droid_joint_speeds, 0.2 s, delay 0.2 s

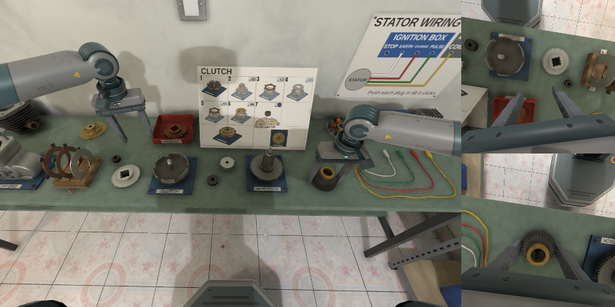R joints 78 60 -95 117 -103 79 -120, 510 -326 774, 0 0 -100, 2 100 0, 89. L joints 89 51 -92 101 -92 87 -114, 614 319 879, 1 0 -100, -27 96 0, 74. Torso joints 643. Base. Head 0 50. Camera 133 -1 1363, 64 0 -77, 0 -100 0

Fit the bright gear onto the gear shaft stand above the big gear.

[-0.01, 0.00, 0.00, -0.01, 0.00, -0.01, 0.00, 0.39, -0.12, 0.30, -0.15, 0.30, -0.16, -0.20, -0.21, 0.42, 0.003, 0.000, 0.000, 0.00, 0.00, 0.00]
